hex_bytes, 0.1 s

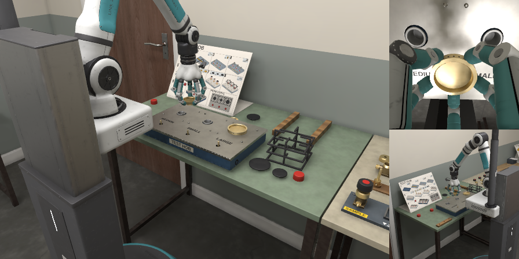R -32 483 1166, 0 100 -1, -2 -1 -100, 53, tips 0 -35 146, 32 -11 146, 20 28 146, -21 28 145, -34 -11 147. Base. Camera 632, -1 47 88, 100 3 0

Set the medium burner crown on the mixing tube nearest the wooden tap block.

7717247DC8017FA75EC17800800800800800800800800800800800800800800800800800800
